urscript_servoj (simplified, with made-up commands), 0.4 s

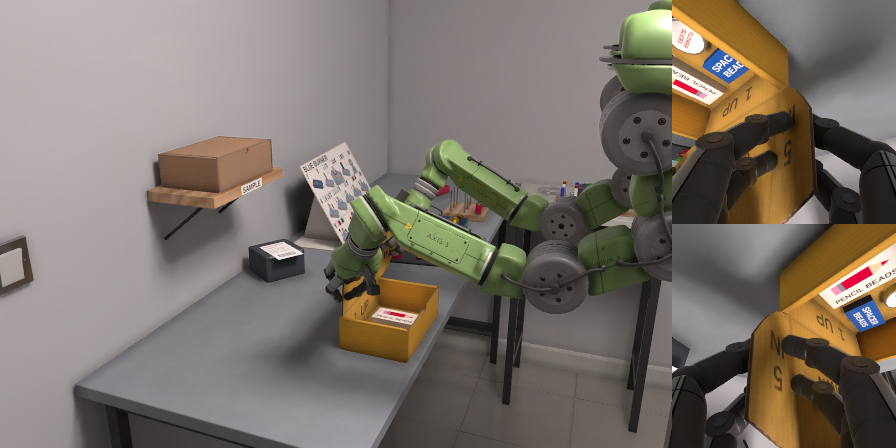R joints 9 -11 51 78 66 -113 -98, 576 -151 1012, 43 42 -80, -70 71 0, 10, tips 18 -20 147, 18 6 146, -18 13 147, -18 -6 146. L joints 3 -20 70 61 59 -103 -102, 580 109 1013, 42 -43 -80, 72 70 0, 3, tips 18 17 147, 18 -2 145, -18 -12 146, -18 5 146. Torso joints 789. Base. Camera 139 1155 1525, 38 -87 -31, -92 -40 -2
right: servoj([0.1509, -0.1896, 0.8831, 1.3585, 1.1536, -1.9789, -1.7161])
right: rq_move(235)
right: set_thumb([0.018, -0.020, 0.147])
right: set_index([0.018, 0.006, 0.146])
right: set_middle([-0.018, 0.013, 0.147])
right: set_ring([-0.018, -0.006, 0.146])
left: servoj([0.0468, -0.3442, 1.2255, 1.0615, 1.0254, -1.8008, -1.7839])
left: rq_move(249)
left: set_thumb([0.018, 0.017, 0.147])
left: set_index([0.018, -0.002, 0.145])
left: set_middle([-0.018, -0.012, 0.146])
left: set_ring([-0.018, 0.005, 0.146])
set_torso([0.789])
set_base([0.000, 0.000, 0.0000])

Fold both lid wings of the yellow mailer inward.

right: servoj([-0.0218, -0.3445, 0.9045, 1.5261, 0.7503, -1.7688, -1.3164])
right: rq_move(255)
right: set_thumb([0.018, 0.008, 0.134])
right: set_index([0.018, -0.024, 0.127])
right: set_middle([-0.018, -0.023, 0.126])
right: set_ring([-0.018, 0.026, 0.125])
left: servoj([-0.1333, -0.5158, 1.2595, 1.2214, 0.6182, -1.5883, -1.3322])
left: rq_move(255)
left: set_thumb([0.018, -0.009, 0.134])
left: set_index([0.018, 0.026, 0.126])
left: set_middle([-0.018, 0.022, 0.126])
left: set_ring([-0.018, -0.025, 0.124])
set_base([0.000, 0.000, -0.0001])
